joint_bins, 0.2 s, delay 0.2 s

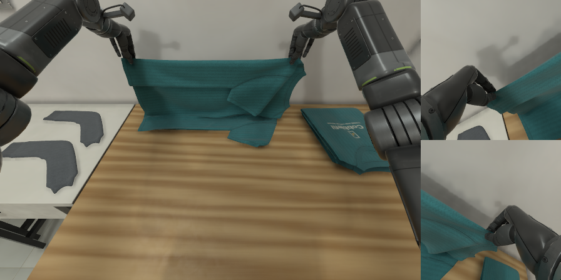R joints 105 22 -46 40 47 -71 9, 780 -296 272, 24 0 -97, 97 -1 24, 0, tips 14 36 125, 17 51 126, 4 51 126, -12 47 122, -28 49 109. L joints 117 25 -86 37 80 -59 13, 786 285 272, 24 0 -97, -97 1 -24, 0, tips 11 -37 125, 18 -51 126, 5 -51 126, -12 -47 122, -28 -49 109. Torso joints 180. Base. Head 0 35. Camera 168 0 463, 71 0 -71, 0 -100 0

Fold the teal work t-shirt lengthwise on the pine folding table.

128 128 128 129 128 128 128 0 128 128 128 128 128 128 128 128 128 128 128 128 128 128 128 128 128 128 128 128 128 128 0 128 128 128 128 128 128 128 128 128 128 128 128 128 128 128 128 128 128 128 128 128
